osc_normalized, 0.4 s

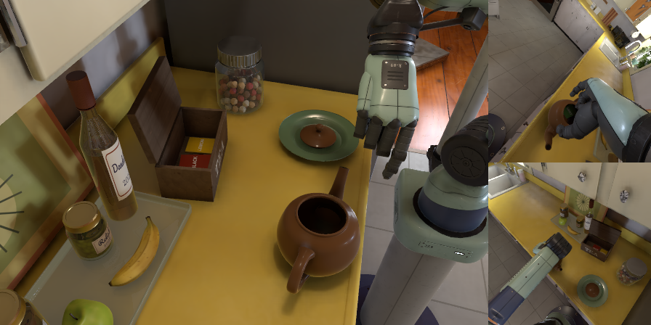R 263 -221 1134, 0 0 -100, 99 17 0, 47, tips 15 5 123, 15 90 124, 7 43 75, -10 40 66, -21 39 59. Camera 736 -294 1527, -69 -21 -69, -29 96 -1

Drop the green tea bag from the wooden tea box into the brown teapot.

done
